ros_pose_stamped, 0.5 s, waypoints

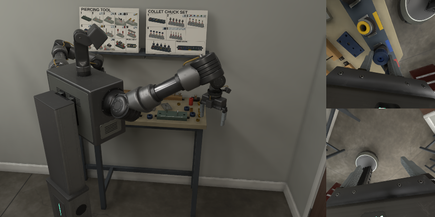R 453 -443 317, 0 0 -100, 0 -100 0, 110. L 448 465 106, 0 0 -100, -100 3 0, 40. Base. Camera -646 -1126 1032, 65 60 -46, 68 -73 1
right_pose: {position: {x: 0.4532, y: -0.4426, z: 0.3166}, orientation: {x: 1.000, y: 0.000, z: 0.000, w: 0.000}}
right_gripper: {position: 0.1100}
left_pose: {position: {x: 0.4481, y: 0.4646, z: 0.1056}, orientation: {x: -0.696, y: 0.718, z: 0.000, w: 0.001}}
left_gripper: {position: 0.0400}
base: {forward: 0.0000, left: 0.0000, turn_left: 0.000}

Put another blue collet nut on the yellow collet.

right_pose: {position: {x: 0.4527, y: -0.4428, z: 0.3167}, orientation: {x: 1.000, y: 0.000, z: 0.000, w: 0.000}}
left_pose: {position: {x: 0.4471, y: 0.4643, z: 0.1066}, orientation: {x: -0.693, y: 0.721, z: 0.000, w: 0.001}}
left_gripper: {position: 0.0520}
